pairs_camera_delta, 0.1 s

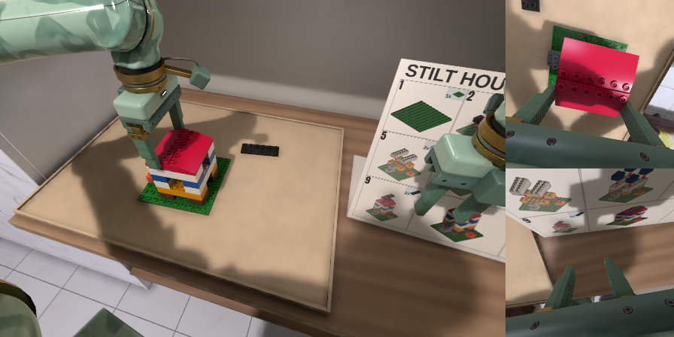R 281 62 362, 0 67 74, 97 18 -16, 43. L -162 -48 459, 0 67 74, -23 72 -65, 94. Base. Head 27 48. Camera 442, 0 -67 -74

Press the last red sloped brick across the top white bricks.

R: position x=+0 y=+0 z=+1 rotation rx=-0.1 ry=+0.0 rz=+0.0 | L: position x=-1 y=+9 z=+10 rotation rx=-0.8 ry=+0.0 rz=+0.0 grip=-10 | base forward=+0 left=+0 turn_left=+0.0 | head pan=-0.1 tilt=+0.0
